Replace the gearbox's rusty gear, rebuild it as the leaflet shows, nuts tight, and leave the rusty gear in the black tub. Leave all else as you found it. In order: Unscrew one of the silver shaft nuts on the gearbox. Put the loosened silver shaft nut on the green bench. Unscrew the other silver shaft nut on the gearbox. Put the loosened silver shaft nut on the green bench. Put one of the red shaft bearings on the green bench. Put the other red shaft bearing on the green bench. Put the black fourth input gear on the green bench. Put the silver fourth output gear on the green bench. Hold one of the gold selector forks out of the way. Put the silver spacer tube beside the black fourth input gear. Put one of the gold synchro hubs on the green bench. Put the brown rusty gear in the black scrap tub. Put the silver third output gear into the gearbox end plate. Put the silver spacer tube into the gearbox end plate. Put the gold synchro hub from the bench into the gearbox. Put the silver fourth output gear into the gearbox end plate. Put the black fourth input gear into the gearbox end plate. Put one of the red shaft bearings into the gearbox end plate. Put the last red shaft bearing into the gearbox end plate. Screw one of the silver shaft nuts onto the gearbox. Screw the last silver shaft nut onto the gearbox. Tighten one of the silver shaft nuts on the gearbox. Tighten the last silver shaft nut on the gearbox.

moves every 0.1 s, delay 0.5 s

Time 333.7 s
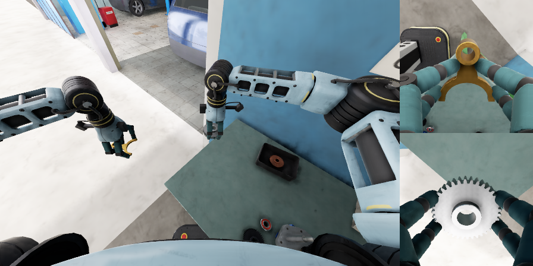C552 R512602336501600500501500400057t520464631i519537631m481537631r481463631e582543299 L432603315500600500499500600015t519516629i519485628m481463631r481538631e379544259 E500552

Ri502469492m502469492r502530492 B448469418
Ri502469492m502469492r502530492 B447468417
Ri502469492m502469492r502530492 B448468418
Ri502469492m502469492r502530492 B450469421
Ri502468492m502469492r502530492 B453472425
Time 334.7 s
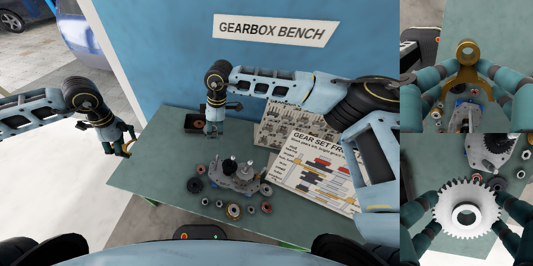C552 R512602336500600500501500400057t520464631i519537631m481537631r481463631e579543301 L431602315500600500499500600015t519516629i519485628m481463631r481538631e376544260 E500552

Ri502468492m502469492r502530493 B490493484
Ri502468492m502469492r502530492
Ri502469492m502469492r502530492
Ri502469492m502469492r502530492
Ri502469492m502469492r502530493
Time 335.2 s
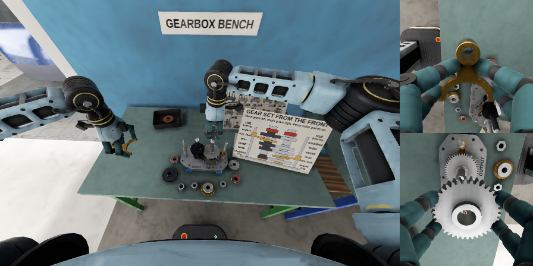C551 R511602337500600500501500400057t520464631i519537631m481537631r481463631e578544302 L431602316500600500499500600015t519516629i519485628m481463631r481538631e376544262 E500552

R502497497i502468492m502469492r502530493
Ri502468492m502469492r502530492
Ri502469492m502469492r502530492
Ri502469492m502469492r502530492
Ri502469492m502469492r502530493
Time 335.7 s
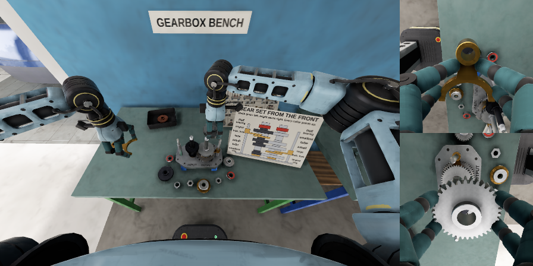C552 R512602336500600500501500400057t520464631i519537631m481537631r481463631e580544300 L431603315500600500499500600015t519516629i519485628m481463631r481538631e378544260 E500552

Ri502468492m502469492r502530493
Ri502468492m502469492r502530492
Ri502469492m502469492r502530492
Ri502469492m502469492r502530492
Ri502469492m502469492r503530493
